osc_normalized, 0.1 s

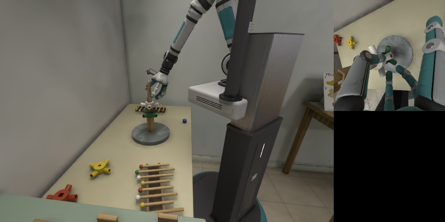R 419 267 253, 9 45 -89, -35 -82 -45, 35, tips 0 -27 146, 107 -35 134, 14 20 146, -15 20 146, -109 -35 133. Base. Camera -415 747 576, 75 -52 -41, -57 -82 0

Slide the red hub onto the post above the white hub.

[0.003, 0.001, 0.005, 0.000, 0.000, 0.000, 0.57, 0.000, 0.000, 0.000, 0.000, 0.000, 0.000, 0.000, 0.000, 0.000, 0.000, 0.000, 0.000, -0.002, 0.001, -0.006, 0.000, 0.000, 0.000]
